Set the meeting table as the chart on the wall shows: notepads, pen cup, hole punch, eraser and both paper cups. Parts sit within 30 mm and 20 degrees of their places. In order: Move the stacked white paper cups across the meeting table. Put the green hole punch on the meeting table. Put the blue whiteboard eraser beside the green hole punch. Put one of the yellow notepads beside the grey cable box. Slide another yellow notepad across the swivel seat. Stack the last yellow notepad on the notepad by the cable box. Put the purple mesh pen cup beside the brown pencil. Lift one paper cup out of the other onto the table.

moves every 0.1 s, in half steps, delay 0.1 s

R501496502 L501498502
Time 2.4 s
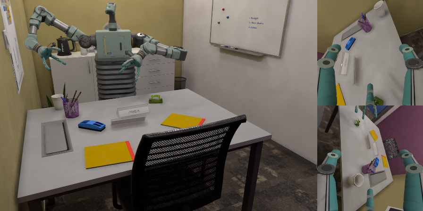C521 R331578675583542464481460410142t500418647i571541647m429541647e283506749 L445599681444560443437513576142t500582647i571459647m429459647e541579742

hold
R499498498498502501500
R494500493496506499500
R488500487492510500500
R482502480489516499500
R478502473485520500500e478530518
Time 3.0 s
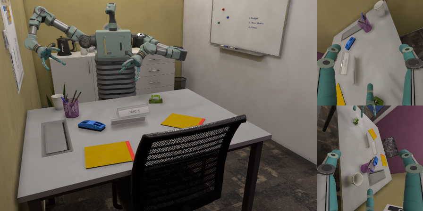C521 R330578673582540459477458412142t500418647i571541647m429541647e281508751 L445599681444560443437513576142t500582647i571459647m429459647e541579742

R473506468485524500500e471540522
R467508463485528500500e469548523
R462514458485532500500e468552521
R461520455487534499500e468560519
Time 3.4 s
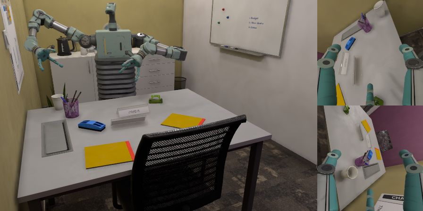C521 R325579667576536446466452419142t500418647i571541647m429541647e277513754 L445599681444560443437513576142t500582647i571459647m429459647e541579742

R460526453490536501500e467568517
R462534452494536502500e468576513
R467542453498536501500
R475550455504534501500
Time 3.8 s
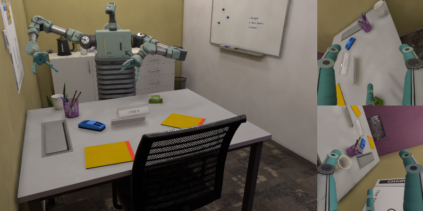C521 R317585657561532427448446433142t500418647i571541647m429541647e270528758 L445599681444560443437513576142t500582647i571459647m429459647e541579742

R487558458511532501500
R500562461515528502500
R515566465521522503500
R531566469524516504500
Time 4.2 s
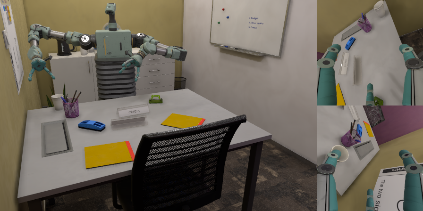C521 R314595649547536420437450440142t500418647i571541647m429541647e268539756 L445599681444560443437513576142t500582647i571459647m429459647e541579742

R543564476529508507500e498578453
R554556479529502509500e501570444
R562548485532498512500e510554435
R568538490533494514500
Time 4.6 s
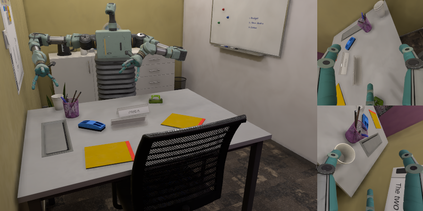C521 R320607644541550424435458437142t500418647i571541647m429541647e267553749 L445599681444560443437513576142t500582647i571459647m429459647e541579742

R569526494531490516500
R566516499528486519500e520530426
R561506504525482524500e524514427 Le502498499
R556494508524480527500e526500427
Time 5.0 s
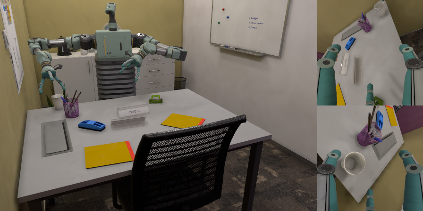C521 R332614643539568438442465426142t500418647i571541647m429541647e270561737 L445599681444560443437513576142t500582647i571459647m429459647e541579742

R551486511522478529500e528490426
R547476512521476532500e532482425
R535476513517478531500e529478436
R526472514513480532500e530474442 Le500502500
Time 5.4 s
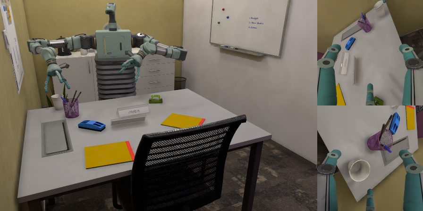C521 R342613645532583454461468414142t500418647i571541647m429541647e275559722 L445599681444560443437513576142t500582647i571459647m429459647e541578742

R520468513510480530500e528472451
R513466511510482528500e527470455
R507466511507484527500e525470462
R505468509506486523500e521472470
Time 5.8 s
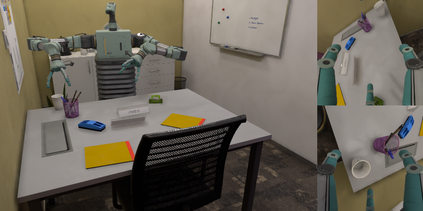C521 R345608647523590462476468408142t500418647i571541647m429541647e279555716 L445599681444560443437513576142t500582647i571459647m429459647e541578742

R503472510503488520500e519472476
R502476506502492516500e517476479
R499482504501494512500e514482484
R499486504502496508500e511492487
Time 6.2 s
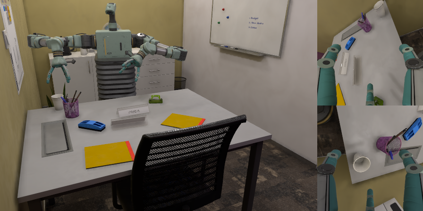C521 R345604648513593466487468406142t500418647i571541647m429541647e282550712 L445600681444560443437513576142t500582647i571459647m429459647e541578742

hold
hold
hold
hold
hold
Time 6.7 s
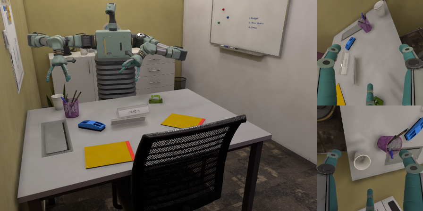C521 R344602648511594467490468406142t500418647i571541647m429541647e283549711 L445599681444560443437513576142t500582647i571459647m429459647e541578742

R503496503
R503494503
hold
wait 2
R491506498t500502500i498499500m502499500
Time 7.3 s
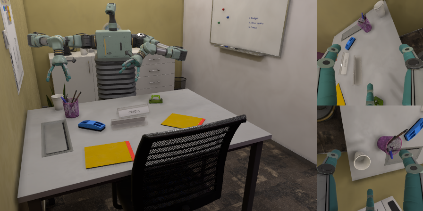C521 R345602649511594467490468406142t500418647i571541647m429541647e283549711 L445599681444560443437513576142t500582647i571459647m429459647e541578742

R480516495t500511500i491495500m509495500
R468528488t500512500i490494500m510494500
R465534485499500502500t500510499i491495499m509495499
R467542486t500507499i491495499m509495499
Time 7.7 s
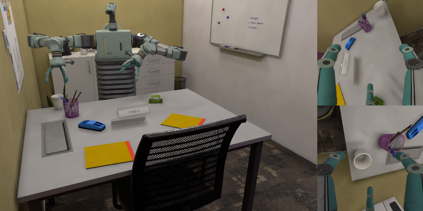C521 R341606647511594467490468406125t500429647i561535647m439535647e282550712 L445599681444560443437513576142t500582647i571459647m429459647e541578742

R475546490t500505500i490494500m510494500
R484550496t500505500i495497500m505497500
R491550498500498500500t500506500i495497500m505497500
R498548501t500508500i496498500m504498500
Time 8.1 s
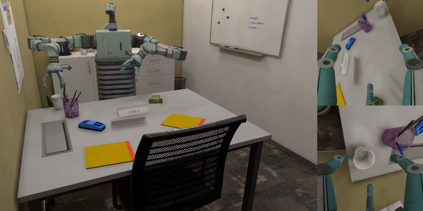C521 R337614645510594467490468406106t500437646i552530647m448530647e281554714 L445599681444560443437513576142t500582647i571459647m429459647e541578742

R501546502t500501500i493496500m507496500
R501546502t500512500i478487498m522487498
R501546502t500502500i501500500m499500500
R501546502i506504500m494504500
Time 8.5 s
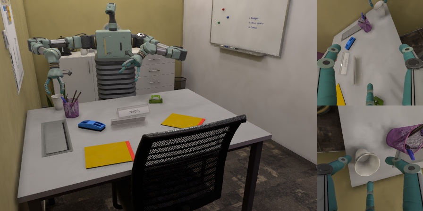C521 R336624644510594467491468406078t500446647i538522646m462522646e281557713 L445599681444560443437513576142t500582647i571459647m429459647e541578742

R501544504t500497500
R501538504
R501532502
R501526502i501500500m499500500
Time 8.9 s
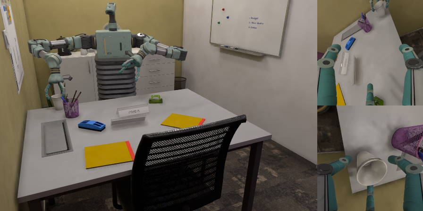C521 R336632645510594467491468406095t500444647i548528646m452528646e281560712 L445599681444560443437513576142t500582647i571459647m429459647e541578742

R501524502
R501518502
R501516502
hold
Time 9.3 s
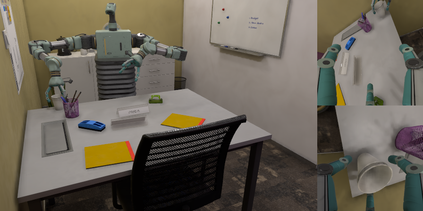C521 R336636645510594467491468406095t500444647i548528646m452528646e282562712 L445599681444560443437513576142t500582647i571459647m429459647e541578742

hold
hold
Rt500504500i496498500m504498500
Rt500512500i489494500m511494500
hold
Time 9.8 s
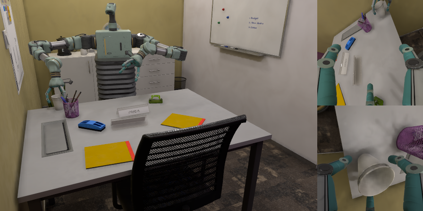C521 R336637645510594467491468406094t500445647i548528646m452528646e282562712 L445599681444560443437513576142t500582647i571459647m429459647e541578742

R501498502t500511500i490494500m510494500
Rt500511500i490494500m510494500
Rt500512500i490494500m510494500
Rt500500499i497499499m503499499
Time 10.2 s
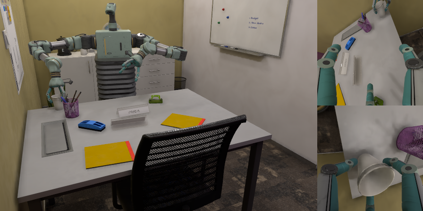C521 R336638645510594467491468406065t500460647i536520647m464520647e282562712 L445599681444560443437513576142t500582647i571459647m429459647e541578742

Rt500499499i495498499m504498499
R501494502
R502482501i496499499
R502464501
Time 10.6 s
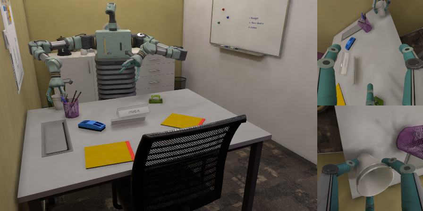C521 R336637645510594467491468406062t500462646i535519647m465519647e282562712 L445599681444560443437513576142t500582647i571459647m429459647e541578742

R501440502
R501424504e495470503
R510412508e499466504
R524410514500498500500e505464495
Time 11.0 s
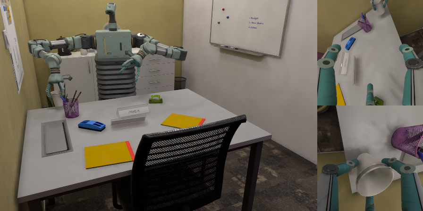C521 R336629645510594467491468406062t500461646i535519646m465519647e281560713 L445599681444560443437513576142t500582647i571459647m429459647e541578742

R546410523500496500500
R565414532500494500500
R577416539500494500500
R584422542500492500500m505499499
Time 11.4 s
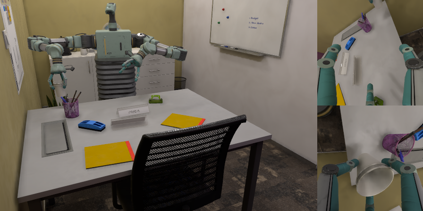C521 R343613648511594467493468406062t500461646i535519646m465519647e282553712 L445599681444560443437513576142t500582647i571459647m429459647e541578742

R592428533500492500500
R601440523500490500500
R607460498500490500500
R612480476500490500500m504500499
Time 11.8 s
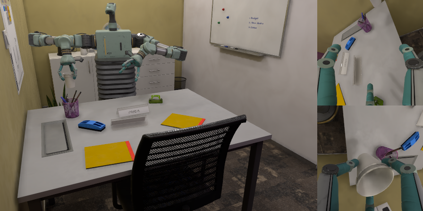C521 R359601654512594467497467405062t500461646i535519646m465519646e288546704 L445599681444560443437513576142t500582647i571459647m429459647e541578742

R608502455500492500500
R605516445500492500500i496499499
R597528437500492500500m504499499
R592534432499492498500
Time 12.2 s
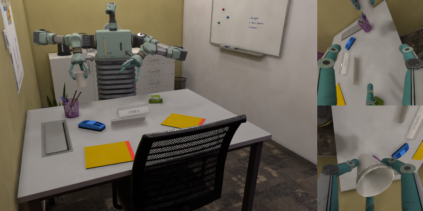C521 R378600647514594469503468405062t500462646i535519646m465519646e304543691 L445599681444560443437513576142t500582647i571459647m429459647e541578742

R584538428499492498500
R582542426
R579544425498494501500
R577548424498494501500
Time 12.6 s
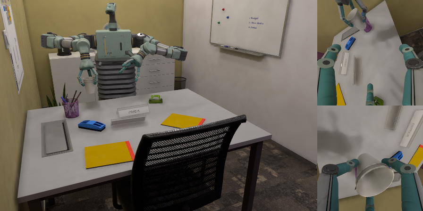C521 R395607634516594470507469405062t500461646i535519646m465519646e321547681 L445599681444560443437513576142t500582647i571459647m429459647e541578742

R573548425498494501500
R565546427498494499500
R552536440
R538528457498496499500
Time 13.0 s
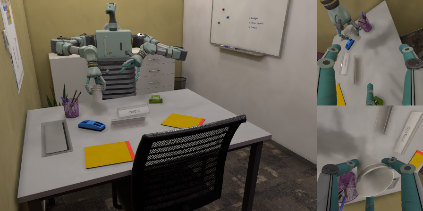C521 R410617619516594471511469406062t500461646i535519646m465519646e342556674 L446599681444560443437513576142t500582647i571459647m429459647e541578742

R520514476
hold
hold
hold
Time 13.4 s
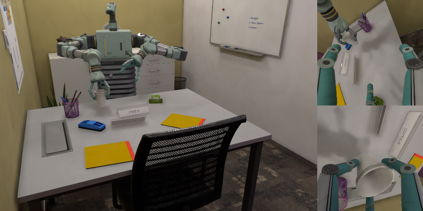C521 R414620614517594470512468406062t500461646i535519646m465519646e346559673 L446599681444560443437513576142t500582647i571459647m429459647e541578742

hold
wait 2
R496498501
hold
hold
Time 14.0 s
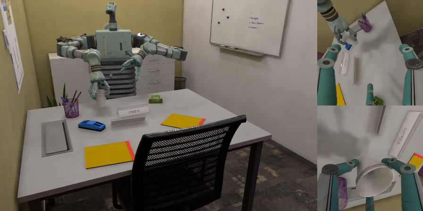C521 R414620614517594470512468406062t500461646i535519646m465519646e346559673 L446599681444560443437513576142t500582647i571459647m429459647e541578742

R497496503
hold
hold
hold
R499520502
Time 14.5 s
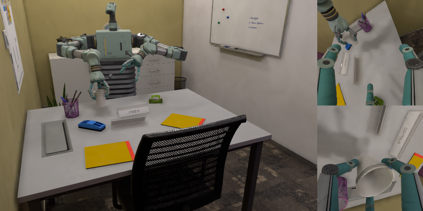C521 R414620614517594470512468406062t500461646i535519646m465519646e346559673 L445599681444560443437513576142t500582647i571459647m429459647e541578742

R499544504
R499564504
R499562502
R499552502
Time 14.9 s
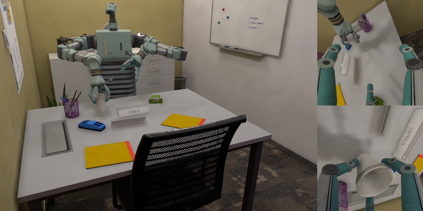C521 R414628615517594470512468406062t500461646i535519646m465519646e346563673 L445599681444560443437513576142t500582647i571459647m429459647e541578742

R499542502
R499530502
R499524502
R499512502
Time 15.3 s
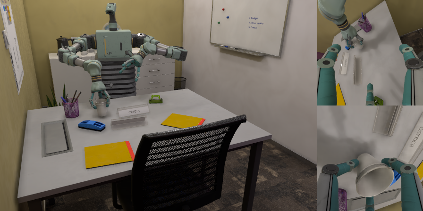C521 R414636615517594470512468406062t500461646i535519646m465519646e347568674 L445599681444560443437513576142t500582647i571459647m429459647e541578742

hold
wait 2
R499498502i498499500m502500500 Lt500497501i498501501m502501501
Ri500500501m500500501 Lt500490504i487508505m513508505
Rt500498500i501501500m499501500 Lt500497500i497502500m503502500
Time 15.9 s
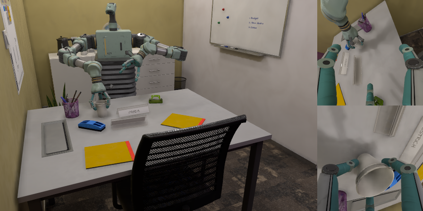C521 R414637615517594470512468406062t500461646i535519646m465519646e347569674 L445599681444560443437513576142t500581647i571459647m429459647e541578742

Rt500497500i502502500m498501500 Lt500493502i490506503m510506503
Rt500495500i503502499m497502499 Lt500480503i473515503m527515503
Rt500492500i507504500m493504500 Lt500500499i499500500m501500500
Rt500487500i510507500m490507500 Lt500491500i487508500m513508500
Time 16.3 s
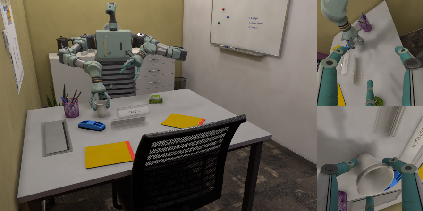C521 R414637614517594470512468406070t500457646i538521646m462521646e347569674 L445599681444560443437513576104t500564651i550471652m450471652e541578742

Lt500512496i517490495m483490495
Ri505504500m495504500
hold
Lt500504499
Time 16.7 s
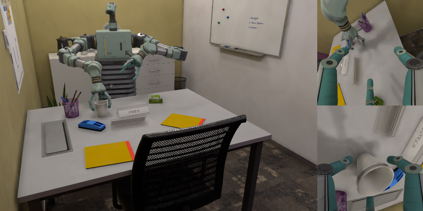C521 R414637615517594470512468406091t500446646i546527646m454527646e347569674 L445599681444560443437513576126t500573648i561465649m439465649e541578742

hold
Ri501500500
hold
R499492502 L508500500504498499500
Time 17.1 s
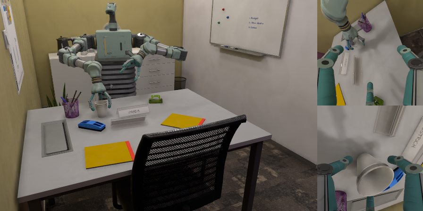C521 R414637615517594470512468406092t500446646i547527646m453527646e347569674 L445599681444560443437513576137t500577647i566462647m434462647e541578742

R499482502e504488499 L525504493513496494500
R499470502e503480497 L546510486524494489500
R499464502 L563514479533492485500
R499460502 L570520477537488484500
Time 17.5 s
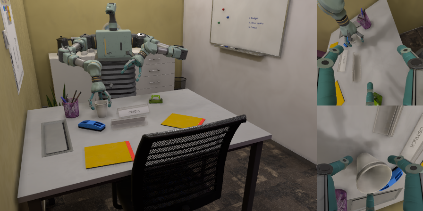C521 R414634615517594470512468406093t500446646i547527646m453527646e347566674 L451601680448567448435509576138t500577647i566462647m434462647e543574743

R499454502 L574520476538486481500
R498446501 L575524478538486479500
R499444502 L575526478537486478500
R497442503 L575528478537484478500
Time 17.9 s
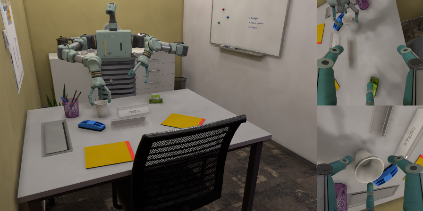C521 R414628615517594470512468406093t500446646i547527646m453527646e346563673 L463605676458581460430499572138t500577647i566462647m434462647e543569742

R499440502 L575530478535482476500
R498442501 L575534480534482474500
R499444502 L573538480532482473500
R499450502 L574540482532482473500
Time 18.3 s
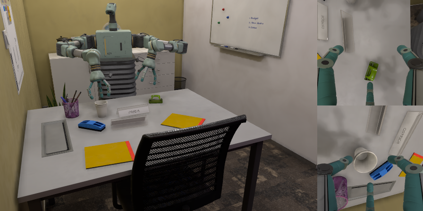C521 R414618615517594470512468406093t500446646i547527646m453527646e346557673 L478612672474594477423494564138t500577647i566462647m434462647e541564738

R499454502 L572540483530482471500
R499464502 L564536485526484474500
R499470502 L551528488519486478500
R497482503 L533518493510490485500
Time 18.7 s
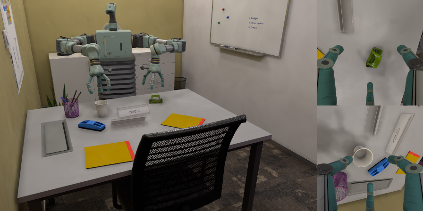C521 R414610614517594470512468406093t500446646i547527646m453527646e346552674 L491620669491599493416496554138t500577647i566462647m434462647e537560731

R499488502
hold
hold
hold
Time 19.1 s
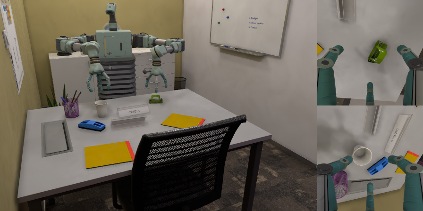C521 R414608615517594470512468406093t500446646i547527646m453527646e346551674 L496622668498600498414499550138t500577647i566462647m434462647e535559729

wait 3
L497496503
hold
L497496503
hold
hold
L499506502502494499500
L501520502502488499500
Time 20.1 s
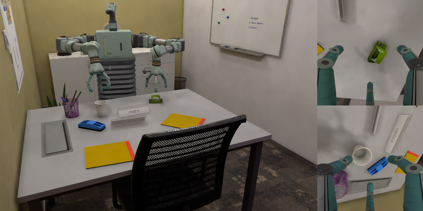C521 R414608615517594470512468406093t500446646i547527646m453527646e346551674 L496622669498600498414499550138t500577647i566462647m434462647e535559729

L501544502502488499500
L501562502
L499572502500498500500
L499574502
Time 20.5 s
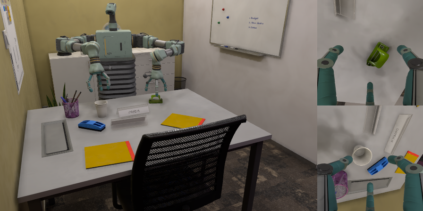C521 R414608614517594470512468406093t500446646i547527646m453527646e346551674 L496631669498600499411499545138t500577647i566462647m434462647e535563729

L499564502
L499554502
L499540502
L499532502
